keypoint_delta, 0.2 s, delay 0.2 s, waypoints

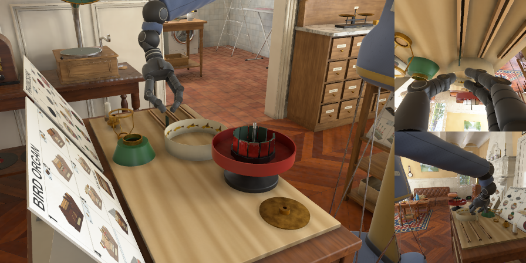R -99 387 1044, 28 72 -63, 91 1 42, 16, tips 0 -20 176, 15 19 178, -15 19 178. Camera 493, 0 42 91, 100 0 0

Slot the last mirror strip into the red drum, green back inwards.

R493545506496501501504502505t500501500i500501500m500500500
